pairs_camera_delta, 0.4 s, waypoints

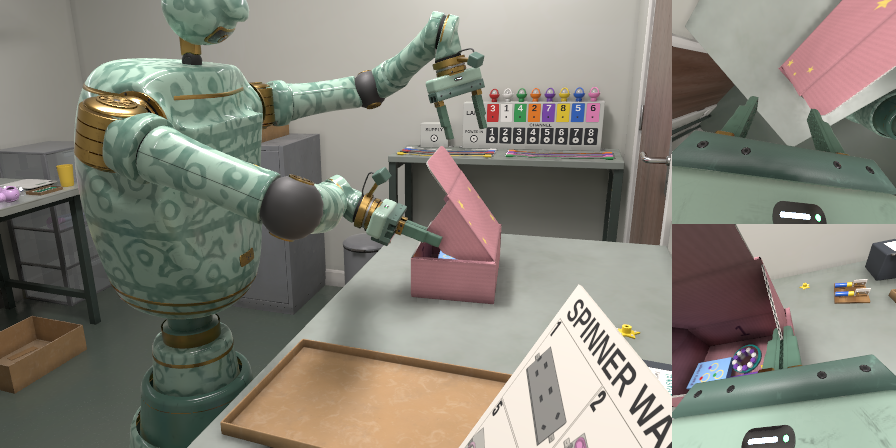R 186 28 1067, 91 37 -17, -28 27 -92, 2. L 282 -208 1239, 29 94 18, -93 32 -17, 70. Base. Camera 451, -4 -96 -28

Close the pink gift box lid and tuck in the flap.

R: position x=+0 y=+1 z=-1 rotation rx=+0.4 ry=+0.0 rz=+0.3 grip=-2 | L: position x=-20 y=+28 z=-85 rotation rx=+6.9 ry=+17.4 rz=+6.8 | base forward=+0 left=+0 turn_left=+0.0
